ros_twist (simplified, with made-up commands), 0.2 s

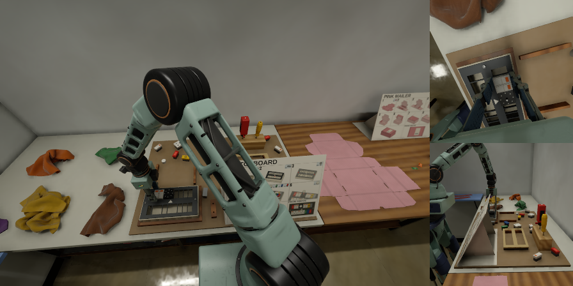R 365 380 83, 0 0 -100, 100 0 0, 43. Base. Camera 0 129 780, 69 -5 -73, -8 -100 0

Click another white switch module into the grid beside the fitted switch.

twist: {linear: {x: 0.000, y: 0.000, z: 0.000}, angular: {x: 0.00, y: 0.00, z: 0.00}}
gripper: {position: 0.058}
cmd_vel: {linear: {x: 0.000, y: 0.000}, angular: {z: 0.00}}
